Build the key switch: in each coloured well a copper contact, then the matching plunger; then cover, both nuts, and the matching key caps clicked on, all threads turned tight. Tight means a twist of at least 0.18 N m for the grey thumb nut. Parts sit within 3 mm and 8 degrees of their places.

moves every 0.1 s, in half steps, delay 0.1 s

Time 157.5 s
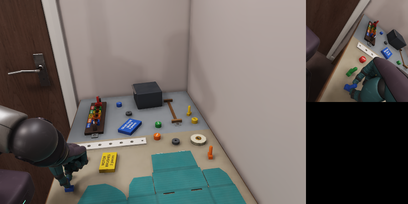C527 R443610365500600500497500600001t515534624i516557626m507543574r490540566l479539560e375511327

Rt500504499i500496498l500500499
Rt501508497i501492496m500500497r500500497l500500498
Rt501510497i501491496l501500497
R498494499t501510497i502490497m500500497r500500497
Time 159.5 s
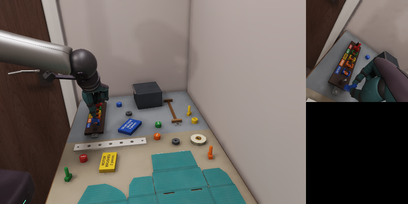C527 R449594426500600501493499600000t515535624i516555626m507545563r490543556l478542551e381510364

R476538568503498499500
R483534539e505508527
R489522517
hold
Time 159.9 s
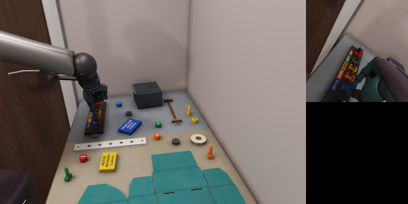C527 R445600441500600502492498600000t515535624i516555626m507545563r489543556l478542551e380512373

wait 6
R499498497
hold
hold
R499498497503500499500
R499500497505502498500
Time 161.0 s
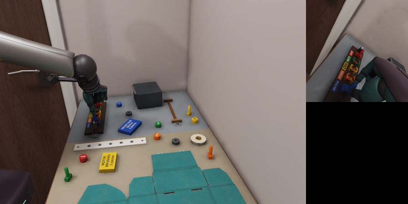C527 R444601441500600502492498600000t515535624i516555626m507545563r489543556l478542551e381512373

R499502497508502497500
R499506497
R499510497
R501510498
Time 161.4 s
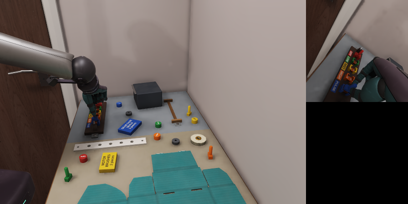C527 R444602441501600506493494600000t515535624i516555626m507545563r489543556l478542551e381512372

R501512498
R499512497
hold
R498506499
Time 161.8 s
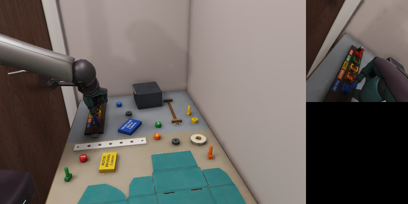C527 R445604441501600506493494600000t515535624i516555626m507545563r489543556l478542551e381512373

hold
hold
hold
R499498497
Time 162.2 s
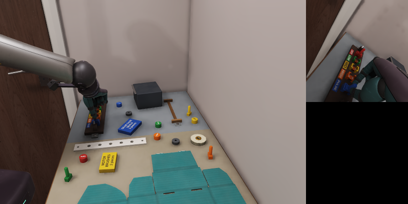C527 R445604441501600506493494600000t515535624i516555626m507545563r489543556l478542551e382512374

Rt501508497i501492497
Rt500503499i500497499
Rt500499500i500501500
Rt500497500i500503500
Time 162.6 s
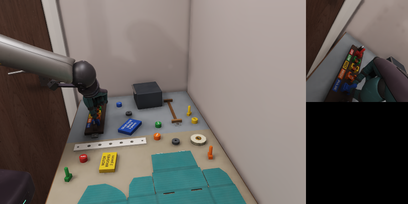C527 R445604441501600506493494600000t515535624i516555626m507545563r489543556l478542551e382512374

Rt500495500i500505500
Rt500492500i499510499m500500502r500498504l501498503
Rt500496500i499508500m500499507r500499503l500499503
Rm500499505r500498507l501498505
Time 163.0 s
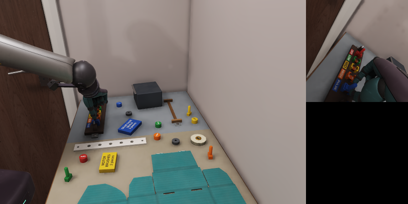C527 R445604441501600506493494600006t515531624i516559626m507545563r489543556l478542551e382512374

Rr500499504l500499503
Ri500499500m499499504r500500504
Ri500499500r500500502l500500502
R498494499r500500502
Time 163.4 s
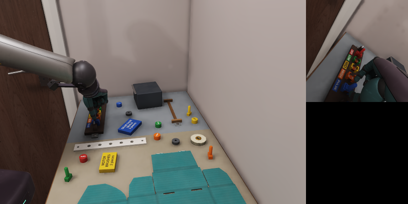C527 R445604441501600506493494600012t515528624i515566626m507543569r490541563l478540556e382512374

R499486497m500500502r500500502l501500502
R499476497m500501502
R499468497r500499501l501500501
R498464499
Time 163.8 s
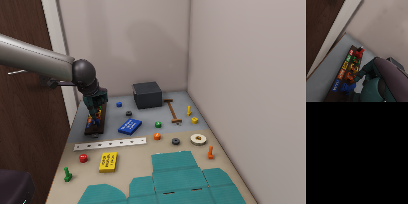C527 R445603441501600506493494600011t515528624i515566626m506543573r490541565l478540558e381512373

R498464499r500499501l500500501
R498474499
hold
hold
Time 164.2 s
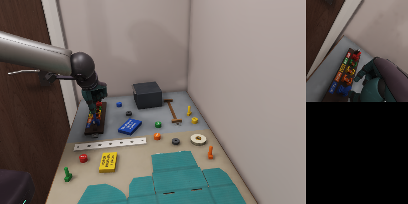C527 R444598441501600506492494600011t515528624i515565626m506543574r490540566l478539559e380511370

hold
hold
R499494497e504494495
R499482497e504482495
R499464497e504466497
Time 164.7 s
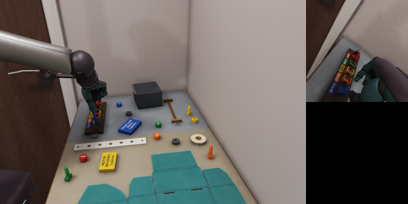C527 R444597441501600506493494600011t515528624i515565626m506543574r490540566l478539560e380511369

R498446499e501452498
R498434499e499444497
R498434499e499442497
R499438497e500444500
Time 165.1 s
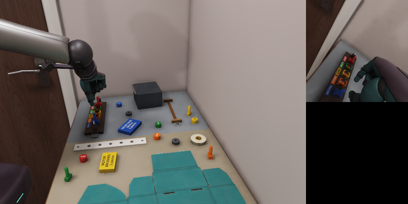C527 R444588441501600506492494600011t515528624i515565626m506543574r490540566l478539560e381504368

R499446497e501446503
R499462497e503452508
hold
R498492499
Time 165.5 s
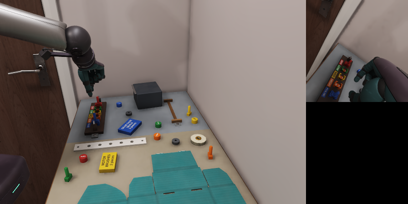C527 R445580441501600506493494600011t515528624i515565626m506543574r490540566l478539560e381495368

hold
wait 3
R500498496
R502498492499500497500
R503496486e493500501
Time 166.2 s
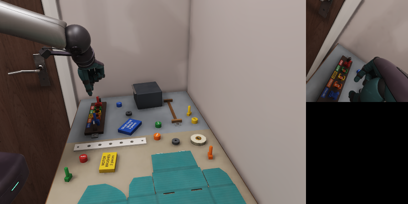C527 R444579441501600506493494600011t515528624i515565626m506543574r490540566l478539560e381493369

R502496481497500496500e490500502
R504496478497500496500e488500501
R504496473496500494500e485500499
R506494470496500494500e484498497
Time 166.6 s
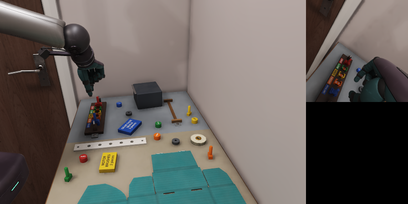C527 R445579438503600505492495600011t515528624i515565626m506543574r490540566l478539560e379493369

R506492465496500494500e480498495
R508490461495500493500e481498493
R508490457495500491500e478500491
R506490452495500491500e477500489
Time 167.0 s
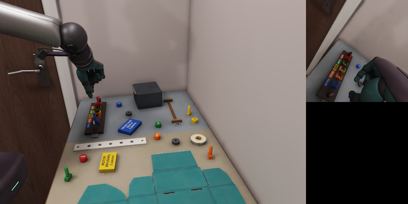C527 R446578434506600503492497600011t515528624i515565626m506543574r490540566l478539560e377493368

R506488447495500491500e475498488
R506488445e476498486
R506488443496500494500e477498484
R505488440496500494500e477500482
